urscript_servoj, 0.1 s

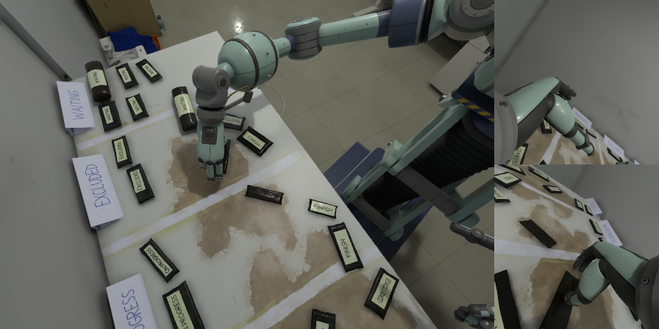R joints 37 56 -22 82 81 -73 -39, 579 -432 31, 2 -3 -100, 73 68 -1, 55, tips 15 12 124, 23 81 125, 6 81 125, -10 40 66. L joints 10 13 -28 146 -1 -60 91, 459 20 230, 48 -86 -17, -87 -44 -20, 96, tips 15 12 123, 21 -106 124, 4 -106 125, -13 -107 122. Torso joints 276. Camera 691 -189 577, -28 -31 -91, -74 67 0
servoj([0.6489, 0.9766, -0.3816, 1.4230, 1.4085, -1.2789, -0.6848]) # right
rq_move(110) # right
set_thumb([0.015, 0.012, 0.124]) # right
set_index([0.023, 0.081, 0.125]) # right
set_middle([0.006, 0.081, 0.125]) # right
set_ring([-0.010, 0.040, 0.066]) # right
servoj([0.1804, 0.2279, -0.4877, 2.5461, -0.0225, -1.0450, 1.5932]) # left
rq_move(0) # left
set_thumb([0.015, 0.012, 0.123]) # left
set_index([0.021, -0.106, 0.124]) # left
set_middle([0.004, -0.106, 0.125]) # left
set_ring([-0.013, -0.107, 0.122]) # left
set_torso([0.276])

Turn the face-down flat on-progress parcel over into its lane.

servoj([0.6369, 0.9792, -0.3802, 1.4253, 1.4070, -1.2711, -0.6841]) # right
rq_move(109) # right
set_thumb([0.015, 0.011, 0.124]) # right
